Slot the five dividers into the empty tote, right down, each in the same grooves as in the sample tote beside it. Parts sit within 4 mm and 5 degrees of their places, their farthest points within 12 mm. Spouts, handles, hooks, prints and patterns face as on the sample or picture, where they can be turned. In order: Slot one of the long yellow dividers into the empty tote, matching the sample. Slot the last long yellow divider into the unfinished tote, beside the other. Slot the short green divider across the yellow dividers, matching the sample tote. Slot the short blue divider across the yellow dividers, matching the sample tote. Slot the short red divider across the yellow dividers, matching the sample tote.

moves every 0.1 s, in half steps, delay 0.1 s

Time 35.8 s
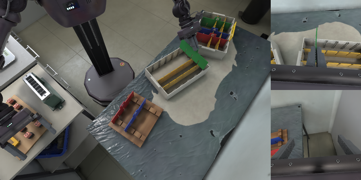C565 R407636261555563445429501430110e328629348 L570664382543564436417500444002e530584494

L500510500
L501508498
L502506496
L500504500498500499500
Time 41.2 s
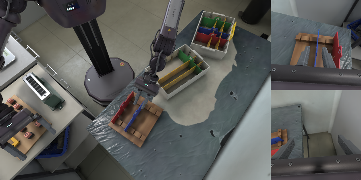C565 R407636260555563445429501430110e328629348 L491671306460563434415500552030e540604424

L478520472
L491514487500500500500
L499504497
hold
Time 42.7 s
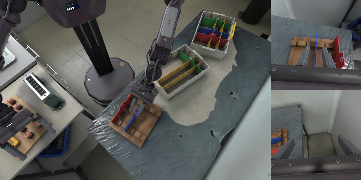C565 R407636260556563445429501430110e328629348 L486676300458563435416500554030e535608415

L500530504
L501518503
Le496498494
hold
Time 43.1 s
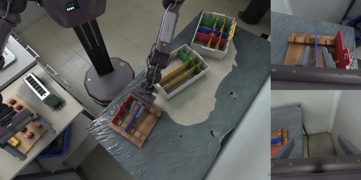C565 R407636260556563445429501430110e328629348 L486683300457563435417500555030e534611414

L499496502498500499470
hold
hold
hold
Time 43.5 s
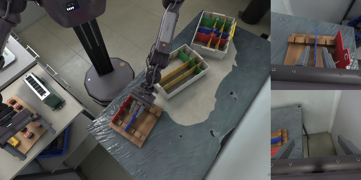C565 R407636260556563445429501430110e328629348 L486683300457562435417500555030e534610414

hold
hold
L501494503
L501476503
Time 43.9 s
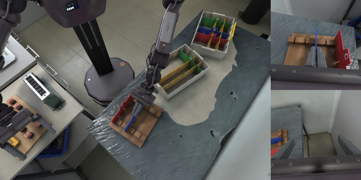C565 R407636260556563445429501430110e328629348 L486683300457562435417500555002e534610414

L501454503
L500432504
L500418504
L506406507500498500500
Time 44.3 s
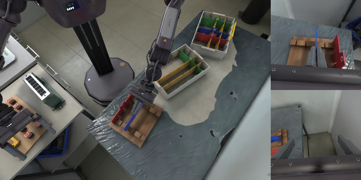C565 R407636260556563445429501430110e328629348 L486674300457562435417500555002e536606415

L513406515500492500500
L534424536500482500500
L553454558500472500500
L563480569500466500500
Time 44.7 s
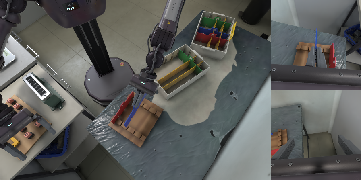C565 R407636260556563445429501430110e328629348 L492654305464563431411501546002e542598427

L566496572500466500500
L566502571499466502500e512490578
L566504571499464502500
L566502571500464500500
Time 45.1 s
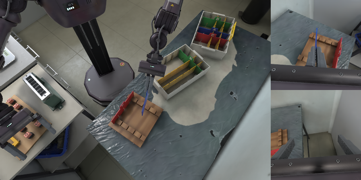C565 R407636261556563445429501430110e328629348 L504653319481562424403500525002e545597441

L566504572502464501500
L566504572500464500500
L566504572501464498500
L565504574500466500500
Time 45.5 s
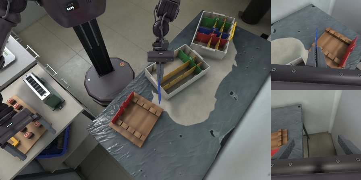C565 R407636260556563445429501430110e328629348 L519654334502562422400500497002e544595459

L565504574500466500500
L565504574500464500500
L565502574500464500500
L565504574500464500500
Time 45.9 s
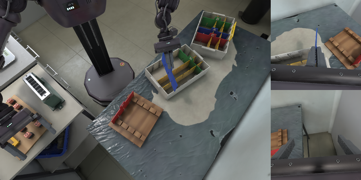C565 R407636261556563445429501430110e328629348 L534655351523563425405500470002e541592474

L562506571500466500500
L549516560500472500500
L536526545501480498500
L521534525501488498500
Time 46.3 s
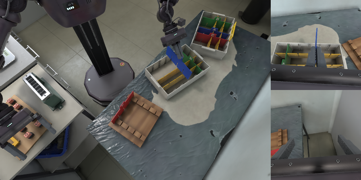C565 R407636261556563445429501430110e328629348 L547657365541563433415499448002e536589484

L507536508500496500500
L499524502
hold
hold
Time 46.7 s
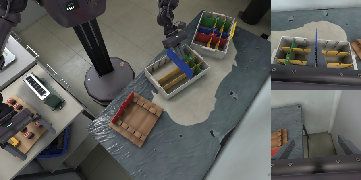C565 R408636260555563445429501430110e328629348 L550664368544563436418500443002e536589484

hold
hold
hold
L498500499
L496500498
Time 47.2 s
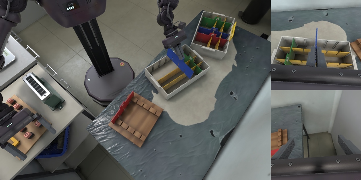C565 R407636261555563445429501430110e328629348 L550664368544563436418500443002e536589484

hold
hold
hold
L499500502504500502500
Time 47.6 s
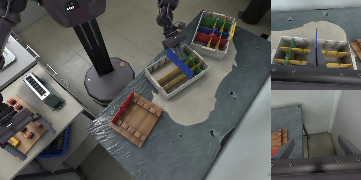C565 R407636260555563445429501430110e328629348 L549664368544563436418500443002e537590483

L499502502505500504500
L500506500503500503500
L502508501
L502508501
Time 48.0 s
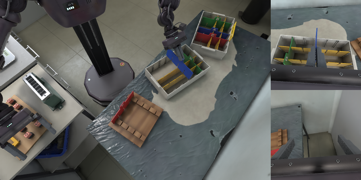C565 R407636260555563445429501430110e328629348 L550665368543565437417500444002e537590483

L502506496
L501506498499500497500
L499506502497500497500
L497508505496500498500
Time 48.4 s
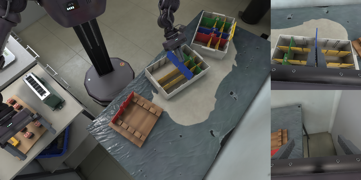C565 R407636260555563445429501430110e328629348 L550667367543565437417500444002e538591481

L497510507496500498500
hold
hold
hold
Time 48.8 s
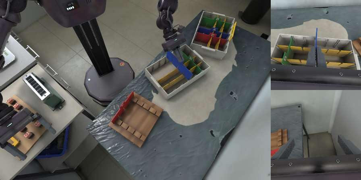C565 R407636261555563445429501430110e328629348 L550669368544563436418500443002e537591482

L499522502
L498542504
L498552504
L499554502
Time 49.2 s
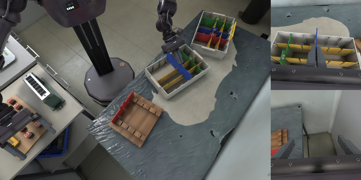C565 R407636261556563445429501430110e328629348 L550674368544563436418500443002e538592480

L498550504
L498540504
L498532504502500501500
L498526504
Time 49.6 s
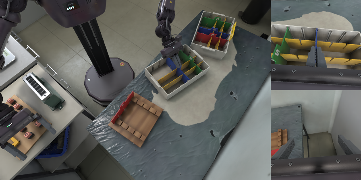C565 R407636260555563445429501430110e328629348 L550683368544563436418500443002e540596476

L499516502
hold
hold
hold
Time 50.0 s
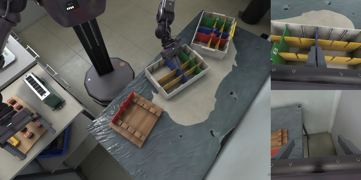C565 R407636261556563445429501430110e328629348 L550685368544563436417500443002e540597474

L498504504
L499502502500500500528
hold
hold
hold
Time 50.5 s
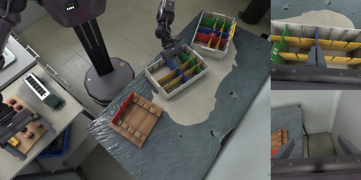C565 R407636260556563445429501430110e328629348 L549685368544563436417500444007e540597474

hold
hold
L498494504
L497474507
